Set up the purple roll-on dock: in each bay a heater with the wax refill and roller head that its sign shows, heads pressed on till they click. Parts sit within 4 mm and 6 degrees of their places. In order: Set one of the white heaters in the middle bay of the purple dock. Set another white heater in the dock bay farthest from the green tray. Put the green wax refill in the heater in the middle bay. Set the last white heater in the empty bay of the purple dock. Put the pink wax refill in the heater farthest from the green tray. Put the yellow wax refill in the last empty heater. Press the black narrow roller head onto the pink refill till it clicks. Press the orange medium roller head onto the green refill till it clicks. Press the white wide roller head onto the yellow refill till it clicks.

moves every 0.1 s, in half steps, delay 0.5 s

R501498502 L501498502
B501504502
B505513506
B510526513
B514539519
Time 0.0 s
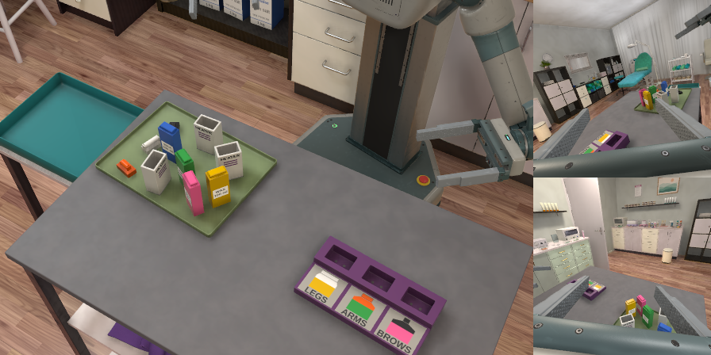C552 R475712536502529404402520504128e432758634 L579748462401507488489512599128e665802528

R509500491 B517549523
B520555526
B521558528
B520558528
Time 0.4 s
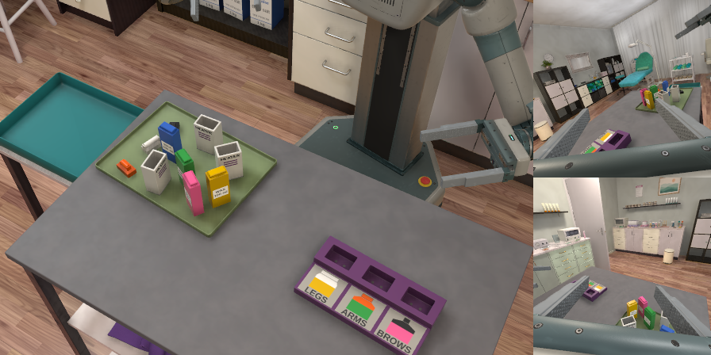C552 R477712533504529404402520502128e433758630 L582747460401507486487513598128e667802527

R500498504 B519555527
B517548524
B514538519
B509527513
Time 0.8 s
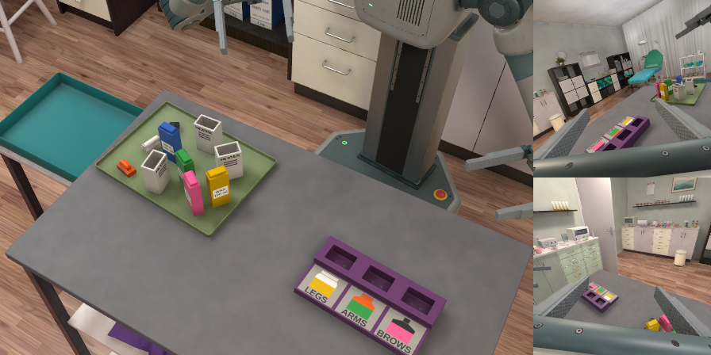C552 R496712504511529405402520495128e443758602 L606748439402507479480512597128e683802514

B505514507
L495494509
hold
hold
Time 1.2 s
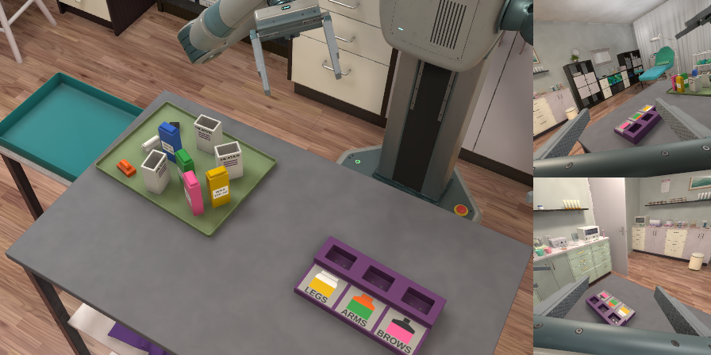C552 R518712476518530406403520488128e457758569 L632748420404507472473512596128e704802500

hold
hold
hold
hold
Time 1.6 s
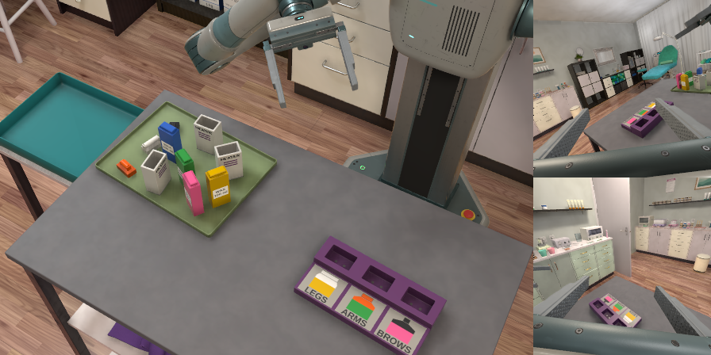C552 R523712471519529406403520486128e462758559 L638748417405507471472512595128e711802497

hold
R484510512501500502500
R468522520505498502497
R445542533514496506500
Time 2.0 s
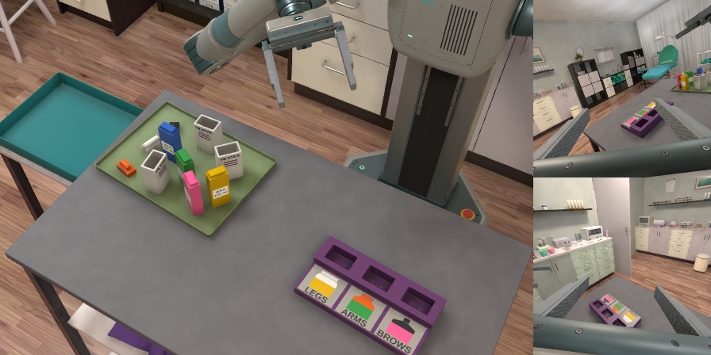C552 R523712471519529406403520486128e462758559 L638748416405507470471512595128e710802497

R426556545522494509489
R412570553531490514500
R406578559537488518489
R403582562540488518500
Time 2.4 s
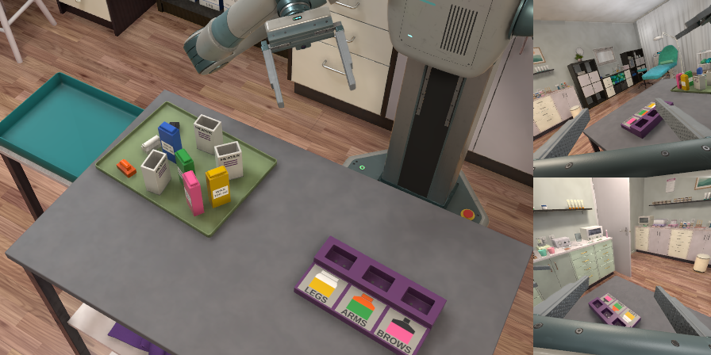C552 R522713471519530406403520486125e462758560 L638748416405507470471512595128e710802497

R402584563541488520489
R404586564541488520500
R406590563543488519491
R411598560543488519500
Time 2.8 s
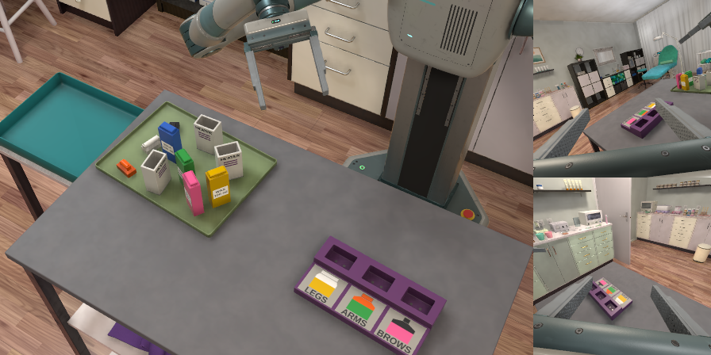C552 R510722478521542412403516485103e458758574 L638748417405507471471512595128e710802497

R414604557543488519500
R423612553543488519500
R434616547543488519500
R448618540538490519500
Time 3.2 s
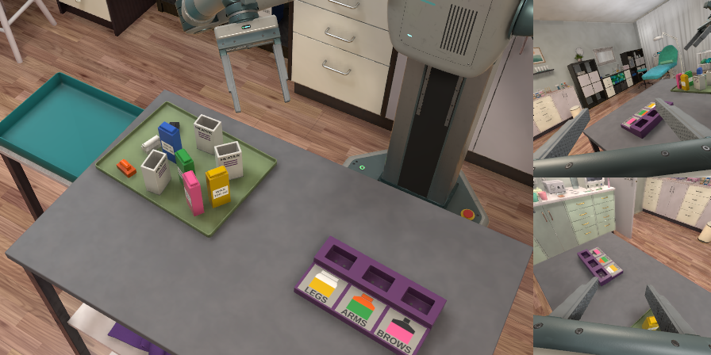C552 R495736487521563425402509481083e454753591 L638748417405507470471512595128e710802497

R462612532532490516500
R477596522521494512500
R488574512
R495544507
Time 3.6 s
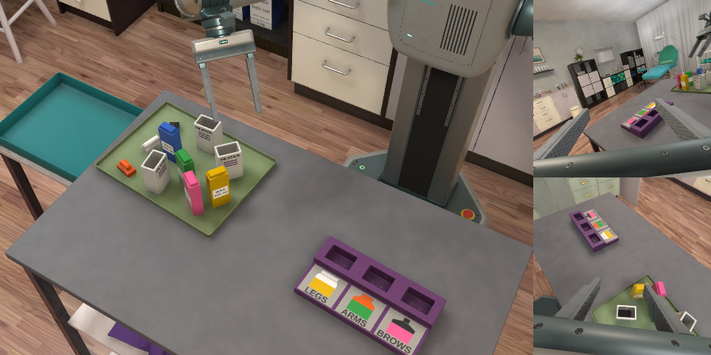C552 R481753495518580443403504475083e453750600 L638748417405507470471512595128e710802497

R499522503503500501500
hold
hold
hold
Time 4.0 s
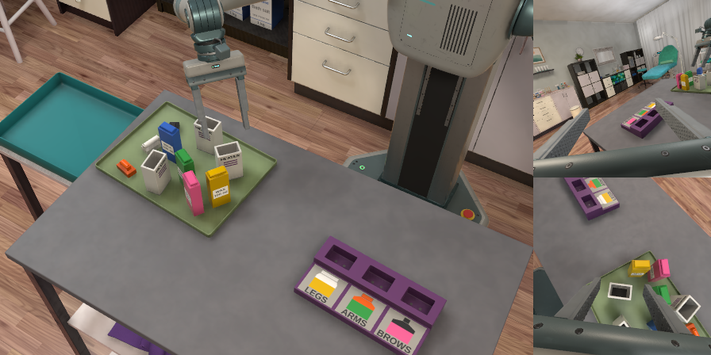C552 R475770500514590458404501471083e454751601 L638748417405507470471512595128e710802497

hold
hold
hold
R502496504
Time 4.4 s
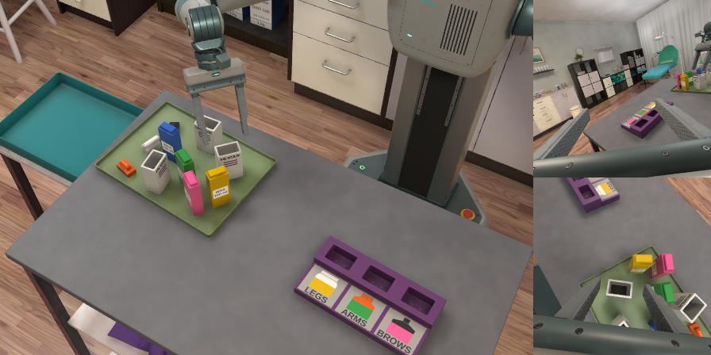C552 R474775500513590459404500471083e455752602 L638748417405507470471512595128e710802497

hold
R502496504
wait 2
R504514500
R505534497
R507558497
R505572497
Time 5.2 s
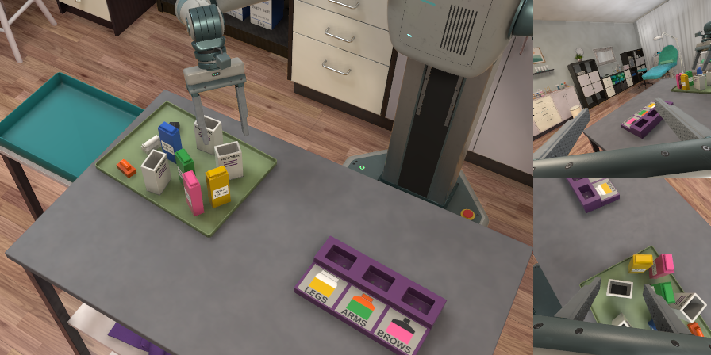C552 R474774500513590459404500471083e455752602 L638748417405507470471512595128e710802497

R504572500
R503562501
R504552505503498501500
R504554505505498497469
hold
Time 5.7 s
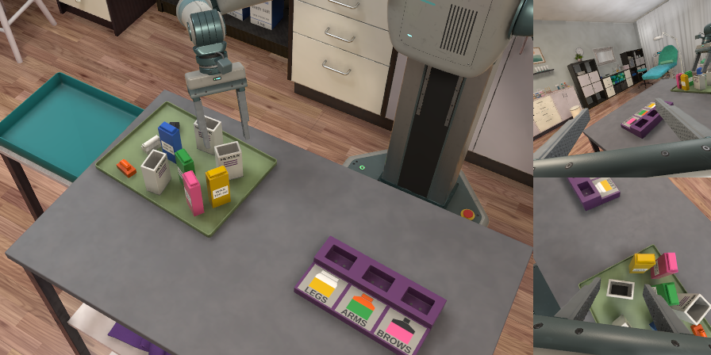C552 R475779500513590459404500471083e455754603 L638748417405507470471512595128e710802497

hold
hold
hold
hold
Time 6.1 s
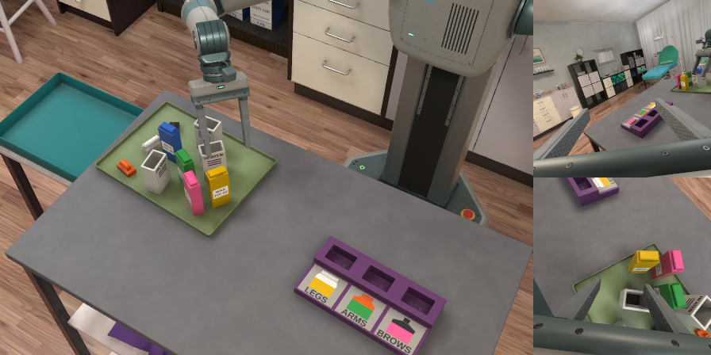C552 R475784499509589456404496471083e457756606 L639748417405507470471512595128e710802497

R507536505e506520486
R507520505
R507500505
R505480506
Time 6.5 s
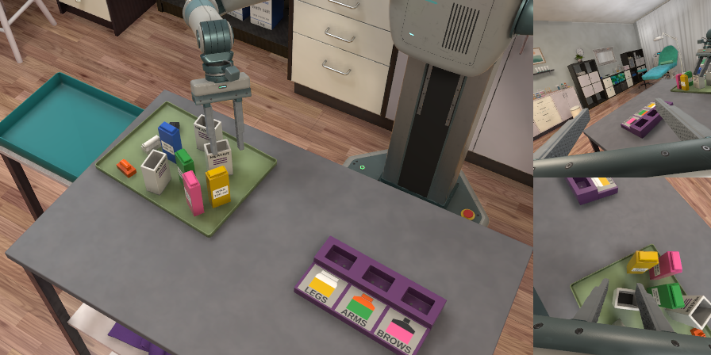C552 R475784499507589454405493471052e457757607 L639748417405507470471512595128e710802497

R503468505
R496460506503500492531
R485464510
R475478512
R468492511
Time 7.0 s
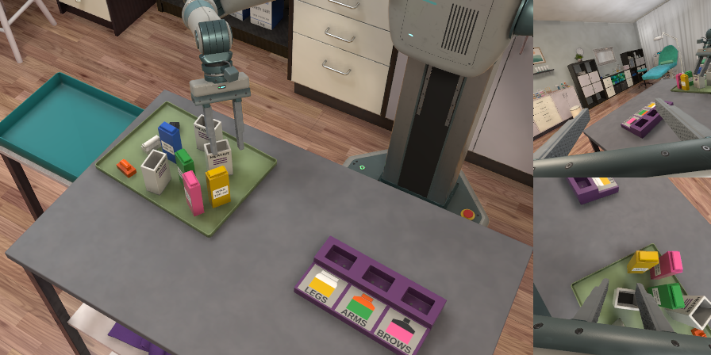C552 R475784499509590456405495470052e457757606 L638748417405507470471512595128e710802497

R469502510
R479504508
hold
R497500504
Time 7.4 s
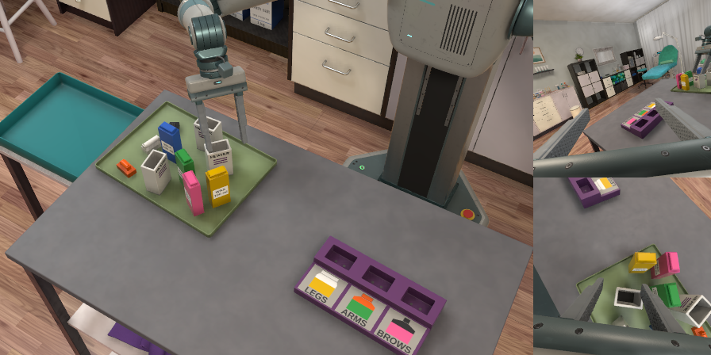C552 R474779500512590459405499470083e456755604 L638748417405507470471512595128e710802497

hold
hold
hold
R503522501
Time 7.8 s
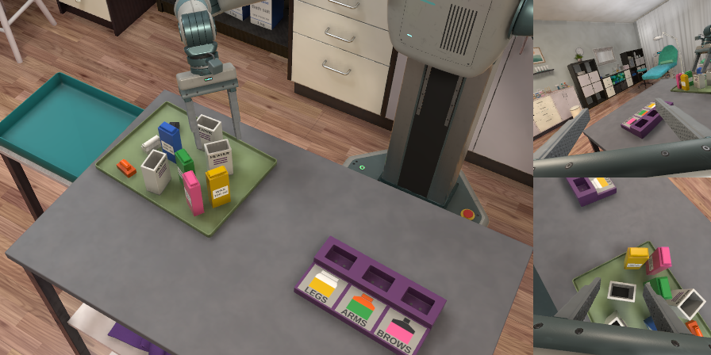C552 R470779501513590459405500470083e455753606 L638748417405507470471512595128e710802497

R502544499
R503560501
R501562502
R501548502498502501500
R501530502
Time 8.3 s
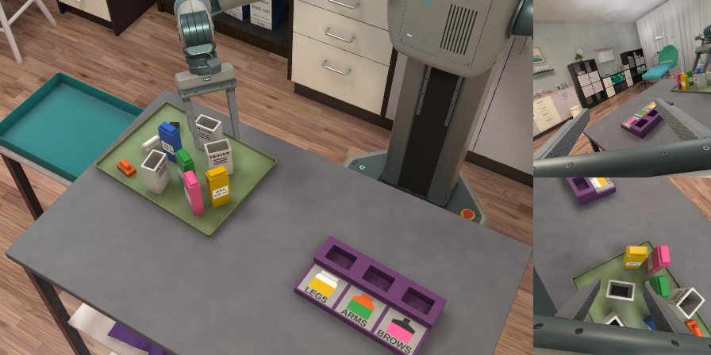C552 R469779501513590459405500470083e455753606 L638748417405507470471512595128e710802497

hold
R501504502500500500500
hold
R501500502500500500469
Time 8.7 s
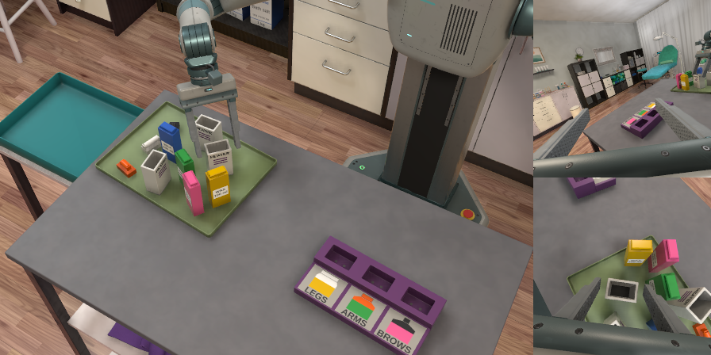C552 R469788501513590459405500470083e457756608 L638748417405507470471512595128e710802497

hold
hold
R501498502
hold
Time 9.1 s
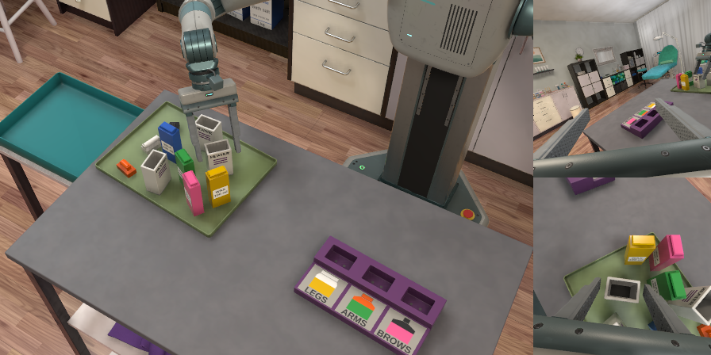C552 R469791501513590458404500471083e458757610 L638748417405507470471512595128e710802497

hold
R501476502
R503452501
R504418498500502500500
R508392494500506500500
R515374486500514500500
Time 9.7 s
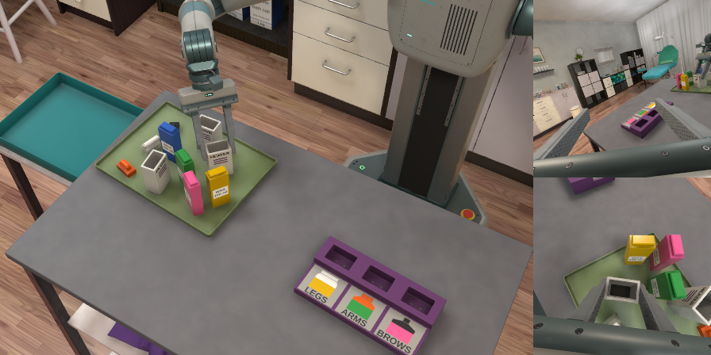C552 R469791501513590458404500471058e458757610 L638748417405507470471512595128e710802497

R526366476500520500500
R540372463500524500500e479454401
R555380449500526500500e476432399
R572398437498526501500e480424390
